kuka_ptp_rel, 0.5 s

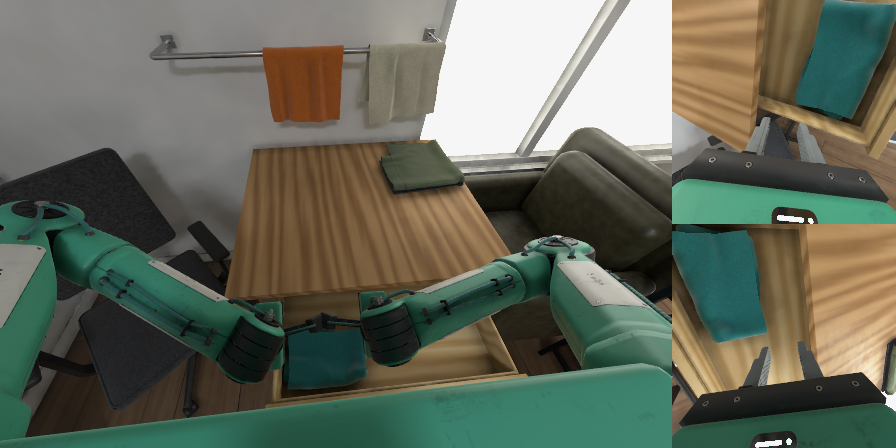R joints 55 34 -97 142 25 -104 13, 351 -99 863, 46 0 -89, 89 0 46, 40. L joints 77 27 -118 142 33 -93 31, 349 96 861, 45 -1 -89, -89 1 -45, 40. Torso joints 653. Base. Head -6 49. Camera 130 -8 1441, 66 -7 -75, -10 -99 0

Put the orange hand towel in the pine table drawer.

R: PTP_REL {A1 -0.16, A2 -0.28, A3 -0.29, A4 0.58, A5 -0.50, A6 -0.80, A7 0.45}
L: PTP_REL {A1 -0.21, A2 -0.31, A3 -0.11, A4 0.60, A5 -0.37, A6 -0.88, A7 0.60}
SET_base({forward 102.8, left 3.4, turn_left -0.23})
